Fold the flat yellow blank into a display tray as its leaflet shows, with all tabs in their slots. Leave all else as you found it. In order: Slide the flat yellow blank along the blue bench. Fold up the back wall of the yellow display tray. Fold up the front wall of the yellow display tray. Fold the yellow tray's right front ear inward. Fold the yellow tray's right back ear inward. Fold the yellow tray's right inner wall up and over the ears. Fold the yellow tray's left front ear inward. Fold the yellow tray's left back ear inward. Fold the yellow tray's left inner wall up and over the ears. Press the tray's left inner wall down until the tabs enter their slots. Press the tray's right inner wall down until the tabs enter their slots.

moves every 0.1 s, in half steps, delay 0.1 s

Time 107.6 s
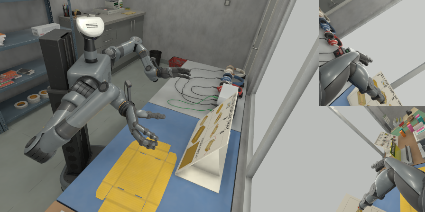C534 R510611380597511478477512403096t517487622i529606624m506607625r482607621e401649383 L542618511542483411410505456096t517513622i529394624m506393625r482393621e468615620

hold
R500496500 L500496500
R500488500e500488500 L500488500e500488500
R500478500e500476500 L500476500e500476500
R500466502e500466500 L500466500e500466500
R500458502e502460500 L500458500e500460500
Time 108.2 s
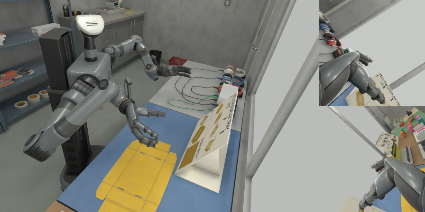C534 R510607380597511478477512403096t517487622i529606624m506607625r482607621e401646383 L542615511542483411410505456096t517513622i529394624m506393625r482393621e468613620

R500448500e504454498 L500450500e498454500
R500450500e502454498 L498450500e498454500
R500452500e500454498 L498452500e498454500
R498456500e500456500 L500456500e500456500
R498458500e500460500 L500458500e500458500
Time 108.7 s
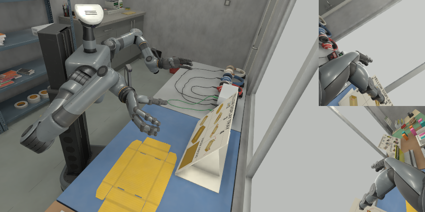C534 R510594380597511478477512403096t517487622i529606624m506607625r482607621e402634382 L542602510542483411410505456096t517513622i529394624m506393625r482393621e467601620

R500462500e500462500 L500462500e500462500
R500462500e500462500 L500464500e500464500
R500464500e498462502 L500464500e500464500
R500458500e500458500 L500458500e500458500
R500458500e500458500 L500458500e500458500
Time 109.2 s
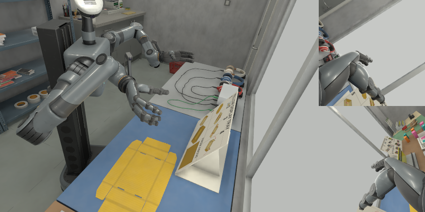C534 R510583380597511478477512403096t517487622i529606624m506607625r482607621e402623382 L542591510542483411410504456096t517513622i529394624m506393625r482393621e467590620

R500460500e500460500 L500460502e500458500
R500460500e498460502 L500460500e500460500
R500456500e500456500 L500456500e500456500
R500456500e500456500 L500456500e500456500
R500458500e500458500 L500458500e500456500
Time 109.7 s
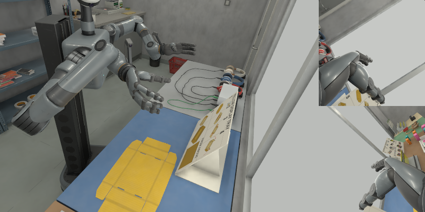C534 R510572380597511478477512403096t517487622i529606624m506607625r482607621e402612382 L542580511542483411410505456096t517513622i529394624m506393625r482393621e467579620

R500460500e498460500 L500460500e500460500
R500462500e498462502 L500462500e500462500
R500468500e494462503 L500470500e502462500
R500480500e494474503 L500480500e502474500
hold
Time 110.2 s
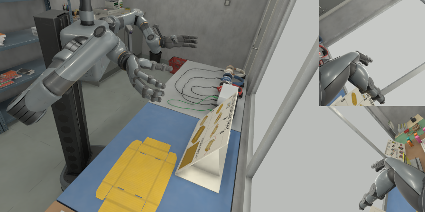C534 R510562380597511478477512403096t517487622i529606624m506607625r482607621e402601383 L542570510542483411410505457096t517513622i529394624m506393625r482393621e468568620

hold
R500498500 L500498500
hold
hold
B500500499
B500500492
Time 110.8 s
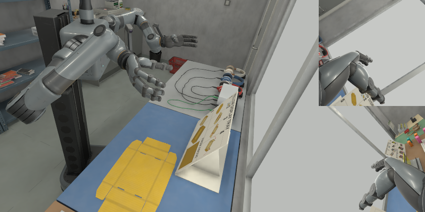C534 R510562380597511478477512403096t517487622i529606624m506607625r482607621e401600383 L542570510542483411410505456096t517513622i529394624m506393625r482393621e468567620

B500500479
R498500498 B500500463
L498500496 B500500449
L499498494 B500500439
R496500498 B500500431
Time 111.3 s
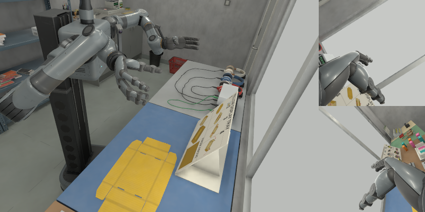C534 R498562371595511469468512406096t517487622i529606624m506607625r482607621e390600384 L542570498534483407406505465096t517513622i529394623m506393625r482393621e478567614

B500500427
L500500500 B500500425
B500500428
B500500433
B500500441
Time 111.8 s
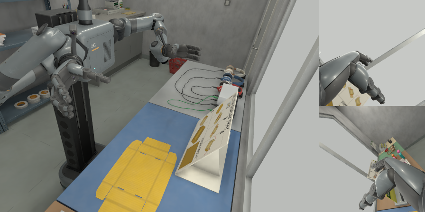C534 R459562351583511446445512418096t517487622i529606623m506607625r482607621e358600393 L536570462508483402401505491096t517513622i529394623m506393625r482393621e505567591

B500500452
R502498502 L500500504 B500500465
B500500480
R504500502 L502500504
R506500503 L504500504
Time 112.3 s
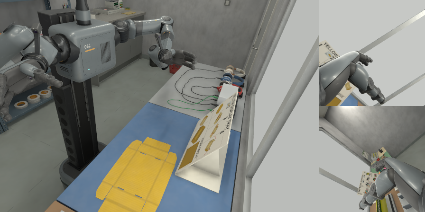C534 R433562344573511433432512428096t517487622i529606623m506607625r482607621e341600402 L527570441492483402400505507096t517513622i529394623m506393625r482393621e517567574

hold
R500498500
hold
hold
hold
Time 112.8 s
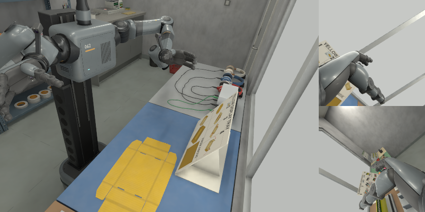C534 R434562345573511433432512428096t517487622i529606623m506607625r482607621e341600401 L527570442492483402400505507096t517513622i529394623m506393625r482393621e517567574

hold
hold
Rm500487500r500495501
Rm500461491r502473499
Ri500499500m500443469r505441478
Rm500452455r504440453
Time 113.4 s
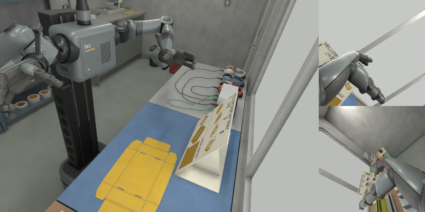C534 R434562345573511433432512428090t517487622i529606624m506581621r484590622e341600401 L527570442492483402400505507096t517513622i529394623m506393625r482393621e517567574

Rm500474460r502462448
Rr500489465
Rm500499492r500499489
Rm500500497r500500496
Rm500500499 Lt502499500i500499499
Lt527482503i501490496m500494499r500498500
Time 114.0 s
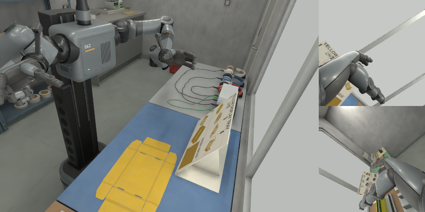C534 R434562345573511433432512428071t517487622i529605624m506544575r487540569e341600401 L527570442492483402400505507096t517513622i529394623m506393625r482393621e517567574

Lt554453493i502481490m500481496r499489496
Lt558424474i504468478m500470490r498476488
Lt529409456i503472477m500464481r497473484
Lt494425457m500476485r497476482
Lm500487489
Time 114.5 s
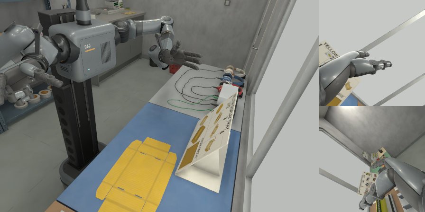C534 R434562345573511433432512428071t517487622i529605624m506544575r487540567e341600401 L527570442492483402400505507063t582443601i532365605m506364615r480372611e517567574

Lt489485491i500500499m500497497r499493493
Lt493501504i498518516m500515510r500502502
Lt493516512i495549530m500559519r503531518
Lt482530513i492581526m500595493r508581511
Lt471541506i493575512m500586460r508595472
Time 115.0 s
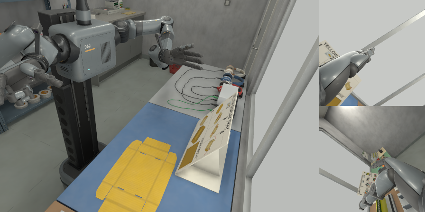C534 R434562345573511433432512428071t517487622i529605624m506544575r487540567e341600401 L527570442492483402400505507016t563405581i531375613m506370618r479365606e517567574

Lt466541495i496547500m500549451r505568450
Lt477527494
Lt488513494i500504499m500501491
Lt490506495i500501500m500500498r500501495
R508504501500496502500t500504501i499491501 L502498504496502502500t492503496i500498500
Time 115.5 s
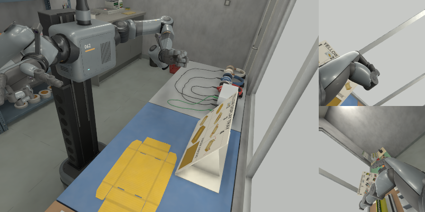C534 R434562345573511433432512428071t517487622i529605624m506544575r487540567e341600401 L527570442492483402400505507000t534452586i523455623m506456575r487459569e517567574

R526512500503484506500t500510502i499485502 L503492512483506509500t497502497i500501500
R548522498505470510500t500511502i499484498 L504486520472510516500t499501498i500502500r500500499
R570530500505454514500t500512500i499487492 L506486527464516521500t497501498i500502499
R584532506505442512500t500511496i499491490 L508490527462520523500t499500499i500502499
R587526512504436504500t500510491i500496493 L508498527464524525500t499499499
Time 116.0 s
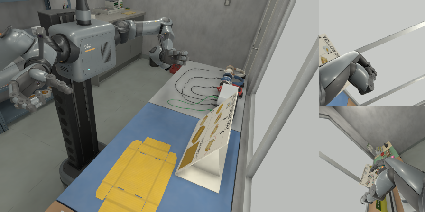C534 R444566345585518450448510415050t517499624i527586622m506544575r487540567e341600402 L528567446488465407401496514000t525457581i524452624m506456575r487460567e516570577

R579518515503440494500t500510491i500499499 L508504525467526527500i500498501
R563506516503452486500t500512500i499490497m500500498r500501498 L508510519472524526500
R545498512506462480500t500499500i500499498m500500499r500501500 L509512515478522524500i500499500
R533492509506472478500t500501498i500499500 L509518509484520523500i500501500
R527488508510476473500t501508496i500495500m500500499r500500499 L512524503488518525500
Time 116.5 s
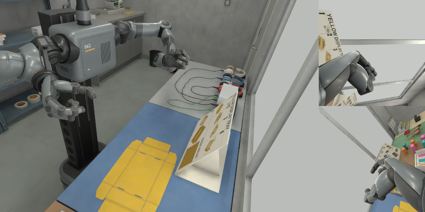C534 R464570350599513495493514401030t517514618i527576614m506544574r487541566e342601401 L530567452482437424409481537000t524456581i524452624m506456575r487460567e514575579

R529484509519474464500t500499495i500502499m500500501r500499501 L516532497489520529500e503508492
R532480503528474454500t500502501i500497498m500499500r500499500 L523544492491524535500e505510488
R528480497535478451500t499493500i500506499m500500501r500500501 L528556482492524541500e510518481
R523484494540482453500t500497498 L533566473496522548500
R519486494546484456500 L531570467498518550500
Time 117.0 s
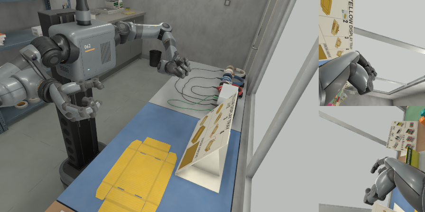C534 R472564352596477516522531408030t517514615i527577613m506543574r487540566e348608399 L535577451489425434427461557000t524456580i523453624m506456575r487460567e516578577

R517490491548486460500 L527574462501516552500
R515494489550486462500 L524576456503514553500
R517498489551486464500 L522576452505512551500
R517504487553484467500 L517578449505510551500e512526459
R517506485553484469500 L511578449507510551500
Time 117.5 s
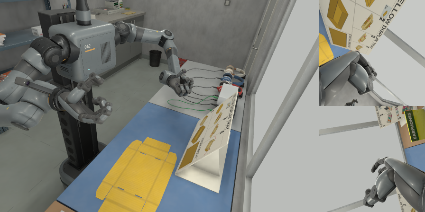C534 R477561350578438508550554432034t517512612i527581613m506544575r487540567e358619399 L543597440515427434462434565000t524456580i523453624m506456575r487460567e519587568

R517510485555486471500 L505576446507508553500
R519512486557486473500 L499576446507508553500
R521516488556484475500 L491576447509508551500
R523520488556484475500 L485574446509508551500
R525522488556484477500 L479572446509508551500e500524454
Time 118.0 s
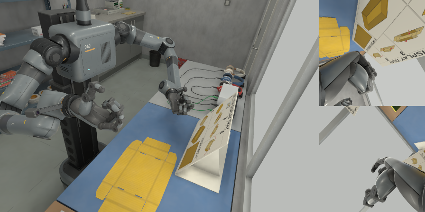C534 R481563345560422480573563473034t517512612i527581613m506544575r487540567e366624399 L544618425541445427503421561000t524456580i523453624m506456575r487460567e521595556

R527524488558484479500 L473570445509506551500
R529528491560486479500 L466566449509506553500
R531532493560486481500 L460562450509508553500
R533536493560486483500 L458556454509508551500
R535542493562486483500 L454554456511506553500
